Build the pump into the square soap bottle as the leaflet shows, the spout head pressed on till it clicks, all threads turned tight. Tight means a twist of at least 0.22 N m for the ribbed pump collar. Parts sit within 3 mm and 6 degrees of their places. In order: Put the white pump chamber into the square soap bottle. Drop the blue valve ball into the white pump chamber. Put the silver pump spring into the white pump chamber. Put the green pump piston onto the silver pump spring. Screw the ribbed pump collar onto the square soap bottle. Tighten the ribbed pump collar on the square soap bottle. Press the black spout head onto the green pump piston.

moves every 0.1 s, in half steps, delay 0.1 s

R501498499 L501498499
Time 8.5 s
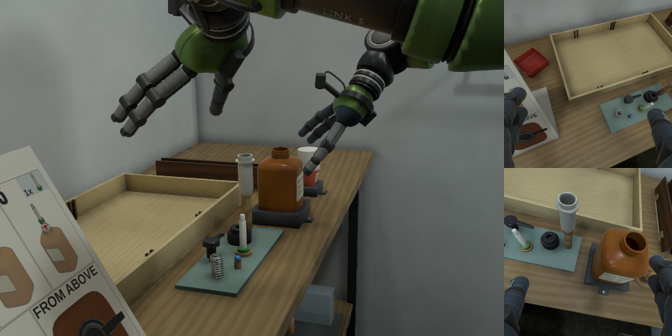C515 R525559502436574520507479598126t500425646i512574647m488574647e632500461 L475527422449575543567503574126t500575645i512426647m488426647e574499364

B500505502
B501517508
B502532516
B503545523
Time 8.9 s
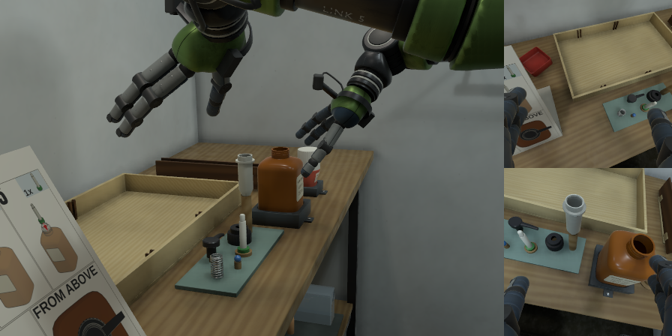C515 R522559498436574519505480598126t500425646i512574647m488574647e631500458 L474526418448575542566504575126t500575645i512426647m488426647e574499362

B503552526
B503551525
B502542521
B501528515
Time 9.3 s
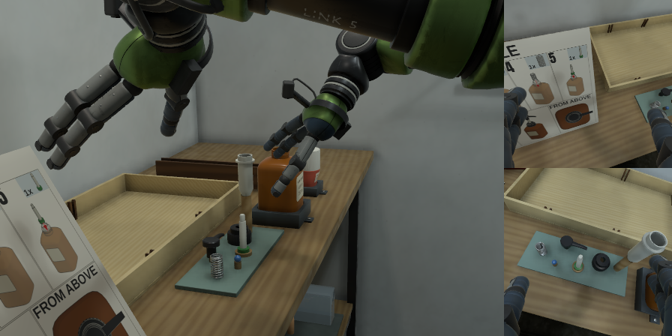C515 R507559469435575515498478598126t500425646i512574647m488574647e620500440 L464527385446575539560502580126t500575645i512426647m488426647e569499340

hold
hold
hold
hold
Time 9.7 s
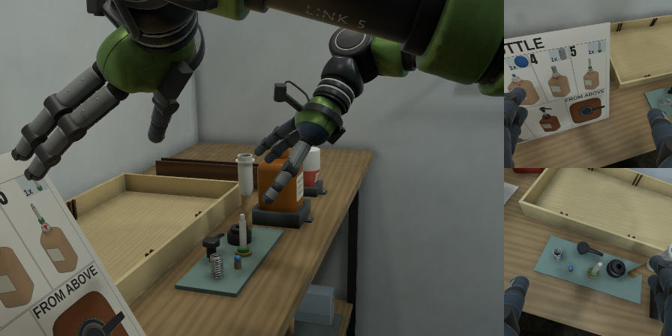C515 R505559464435574514497479598126t500425646i512574647m488574647e616500433 L464526380445575538559503581126t500575645i512426647m488426647e568499332

R498498491
hold
hold
hold
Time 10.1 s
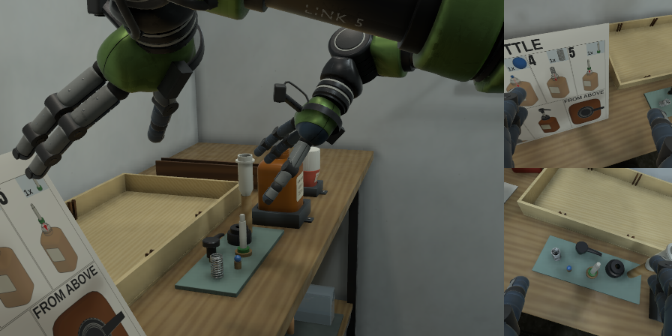C515 R505559464435575514496479598126t500425646i512574647m488574647e616500434 L463527379445575538559503581126t500575645i512426647m488426647e568499332

hold
hold
hold
hold
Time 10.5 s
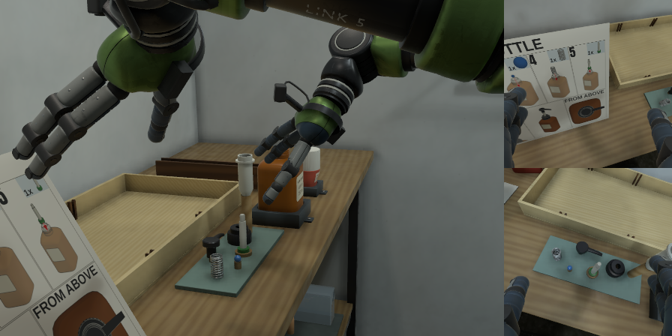C515 R505559464435575514497479598126t500425646i512574647m488574647e616500434 L464526380445575537559503581126t500575645i512426647m488426647e568499332

hold
R498494507495510491500t500505500i500495500m500495500
R495490518488520481500t500512500i500488500m500488500
R488486529483528475500
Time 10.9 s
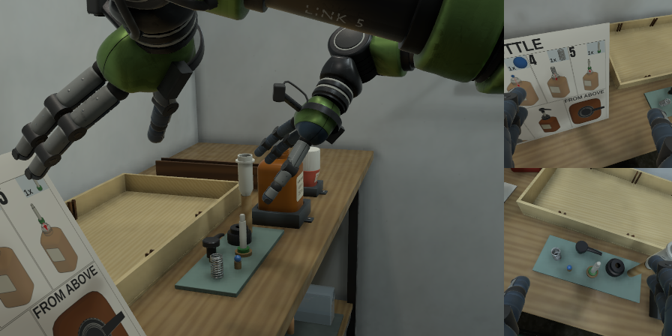C515 R505559465437576514499480598126t500428646i512571647m488571647e616500434 L464527379445575538559503581126t500575645i512426647m488426647e568499332

R488486535480532472500t500511499i500490499m500490499
R487486536480534472500t500511500i500489500m500489500
R488484538480536475500t500511500i500489500m500489500
R488484538480538480500t500512500i500488500m500488500
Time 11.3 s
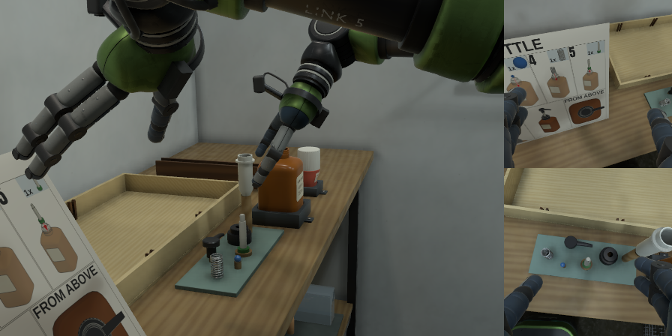C515 R503557470452586515514490599097t500443646i512556647m488556647e609500438 L463527380445575537559503581126t500575645i512426647m488426647e568499332

R486482542481542485500t500511500i500489500m500489500
R486482544482544489500t500511500i500488500m500488500
R486482547482546492500t500512500i500488500m500488500
R486482547482546495500t500512500i500488500m500488500
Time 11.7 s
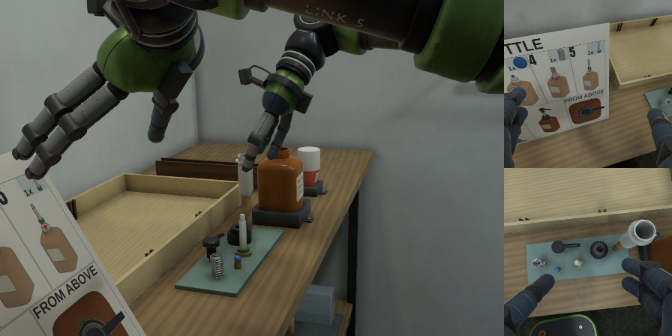C515 R500554477464592515537499593070t500456646i512543647m488543647e602500441 L464526379445575538559503581126t500575645i512426647m488426647e568499332

R486482547483546496500t500501500i500499500m500499500
R486482547485546495500t500510498i500492499m500492499
R486482547485544492500t500504500i500496500m500496500
R485482546484544488500t500510498i500492499m500492499
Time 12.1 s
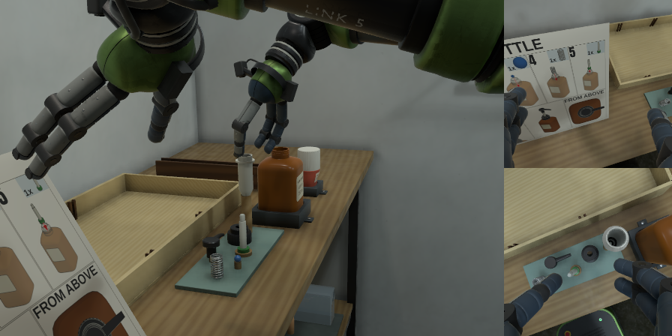C515 R498552485471595515560506580052t500465645i512534646m488534646e598499444 L464527380445575537559503581126t500575645i512426647m488426647e568499332

R485484543484542485500t500521494i500482496m500482496
R486484542483540481500t500505499i500496499m500496499
R486486539481538479500t500494502i500503501m500503501
R488484538480536475500
